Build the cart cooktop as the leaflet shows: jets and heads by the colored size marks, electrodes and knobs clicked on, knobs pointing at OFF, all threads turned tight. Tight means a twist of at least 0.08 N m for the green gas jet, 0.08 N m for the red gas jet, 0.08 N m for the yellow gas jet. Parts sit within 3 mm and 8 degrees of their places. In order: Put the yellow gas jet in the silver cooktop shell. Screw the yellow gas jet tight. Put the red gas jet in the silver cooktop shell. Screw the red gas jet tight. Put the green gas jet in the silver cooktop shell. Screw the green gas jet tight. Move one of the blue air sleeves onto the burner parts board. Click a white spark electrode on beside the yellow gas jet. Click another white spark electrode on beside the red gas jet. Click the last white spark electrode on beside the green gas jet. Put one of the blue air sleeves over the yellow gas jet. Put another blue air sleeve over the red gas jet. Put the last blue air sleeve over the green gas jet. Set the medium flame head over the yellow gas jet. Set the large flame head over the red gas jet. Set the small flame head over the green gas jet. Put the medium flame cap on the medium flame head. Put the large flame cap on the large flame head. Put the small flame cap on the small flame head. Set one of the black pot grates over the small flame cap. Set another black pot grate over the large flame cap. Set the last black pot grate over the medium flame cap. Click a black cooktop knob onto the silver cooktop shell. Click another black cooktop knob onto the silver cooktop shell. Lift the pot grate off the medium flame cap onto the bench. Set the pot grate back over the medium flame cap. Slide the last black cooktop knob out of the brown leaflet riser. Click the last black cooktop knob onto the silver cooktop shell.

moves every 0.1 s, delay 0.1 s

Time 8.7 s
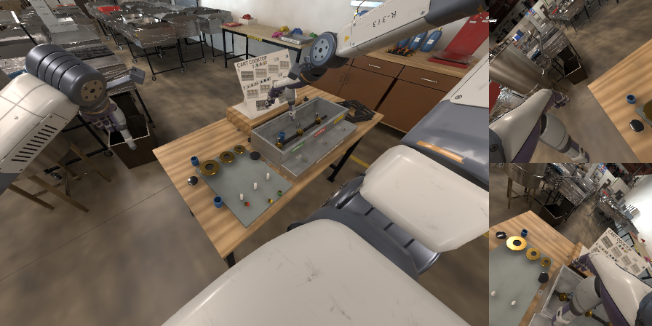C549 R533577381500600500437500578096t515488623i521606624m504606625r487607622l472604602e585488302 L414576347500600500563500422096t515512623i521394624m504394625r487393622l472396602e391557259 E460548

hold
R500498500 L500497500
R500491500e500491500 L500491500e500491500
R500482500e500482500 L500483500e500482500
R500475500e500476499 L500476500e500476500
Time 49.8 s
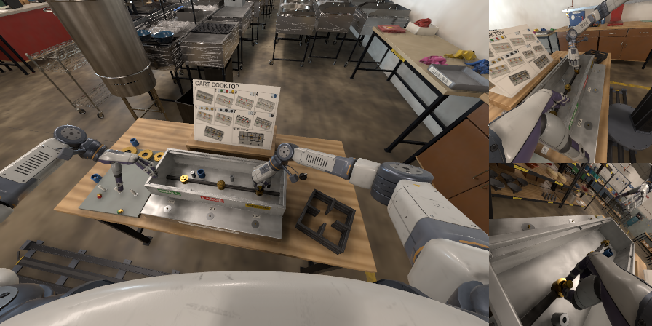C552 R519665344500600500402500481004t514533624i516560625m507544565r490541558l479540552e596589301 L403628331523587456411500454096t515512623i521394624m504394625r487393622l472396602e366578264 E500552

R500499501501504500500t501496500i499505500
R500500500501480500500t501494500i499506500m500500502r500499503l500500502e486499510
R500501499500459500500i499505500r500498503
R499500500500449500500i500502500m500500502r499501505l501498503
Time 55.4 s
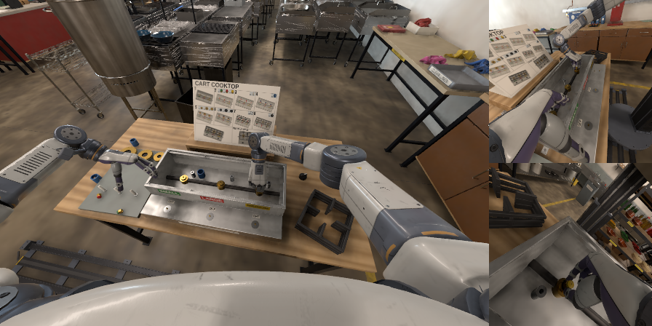C552 R519666344501600500485500401002t513535623i516559625m506544569r490540561l479540555e563585313 L403628331523587456411500454096t515512623i521394624m504394625r487393622l472396602e366578264 E500552

R500500500501553501500t506524490i504478490m500500497r500500497l500500498
R500500500500553501500t503522492i503480492m500500497r500501497l500500498
R501500500500553501500t501520492i503481492m500500497l500501498e550504479
R501500500500551500500t500515495i502486495
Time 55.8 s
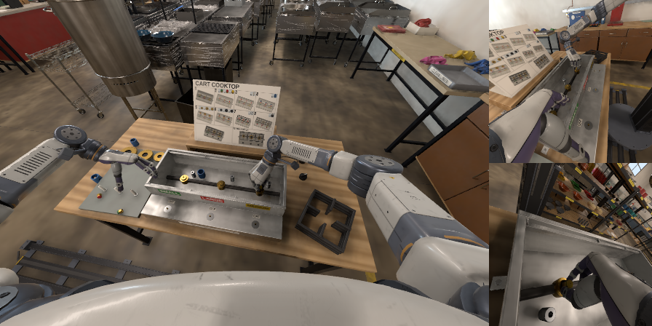C552 R519666344501600500421500439003t518534624i516559625m507544565r491540558l479540552e583589307 L403628331523587456411500454096t515512623i521394624m504394625r487393622l472396602e366578264 E500552

R500499500500543501500t500505498i501495498m500500501r500500501l500500501
R500499500500533501500t500499500i500501500r500499501
R500499500501518501500t501497500i500503500
R500499500500503500500t501495500i500504500
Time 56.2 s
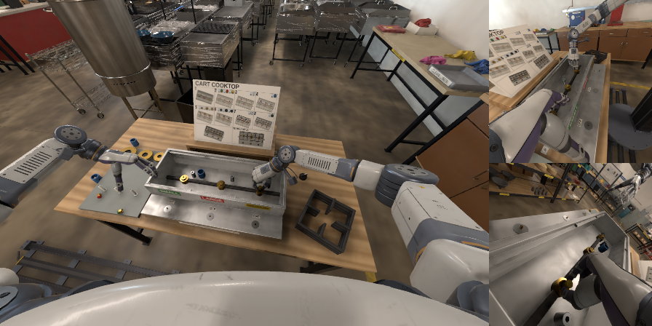C552 R519666344500600500400500490006t517532624i516561625m507544565r491540558l479540553e598589299 L403628331523587456411500454096t515512623i521394624m504394625r487393622l472396602e366578264 E500552

R500500500500480499500t499494500i499506500m500499503r500500502l501499502e486499509
R500501500500460499500t498495500m500498504r499501505l500499504
R499501500500449500500i499502500m500498504
R499500500499447500500t498499500m500499504r500500504l500500503e452498523
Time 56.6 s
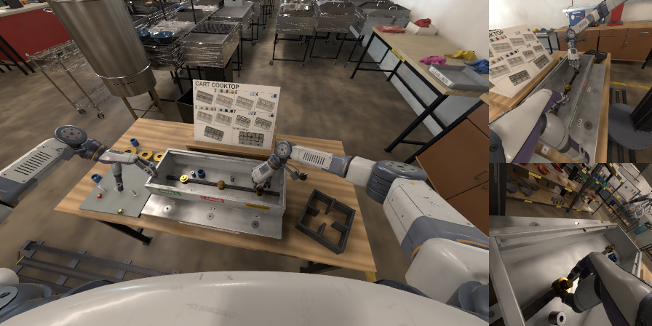C552 R519666344500600500410501457014t517527624i515567625m507543569r490540561l479539556e594589302 L403628331523587456411500454096t515512623i521394624m504394625r487393622l472396602e366578264 E500552

R499499500499446500500r500499503
R500500500500446499500t499500501r500500502l500500502
R500500499500447499500m499501502r500500502e449491515
R500500500500446499500
